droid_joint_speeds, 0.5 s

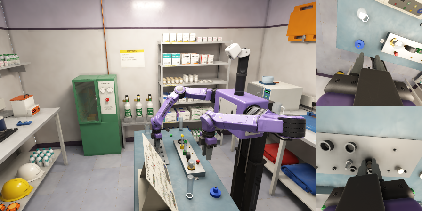R joints 98 30 52 78 -55 -70 52, 571 -202 31, 0 0 -100, 14 -99 0, 17. L joints 137 67 47 127 -46 -98 82, 401 260 214, 0 0 -100, 0 -100 0, 32. Torso joints 827. Base. Camera 850 1047 792, -22 -92 -32, -97 23 -1

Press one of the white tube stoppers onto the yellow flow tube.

[0.21, 0.11, 0.00, 0.32, 0.00, -0.10, 0.21, 1.00, 0.01, 0.01, 0.00, 0.01, 0.00, 0.00, 0.00, 0.66, 0.000, 0.000, 0.000, 0.000]
